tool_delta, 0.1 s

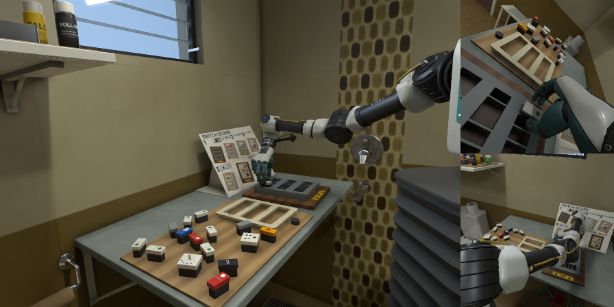R 134 319 1096, -2 100 -6, -54 -6 -84, 35, tips 15 21 124, 24 72 125, 6 72 125, -10 40 66, -21 39 58. Base. Camera 393, -1 18 98, 100 4 0

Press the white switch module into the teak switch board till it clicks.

R502488487503499500499t500500500i500500500m500500500r500500500l500500502 B500500500
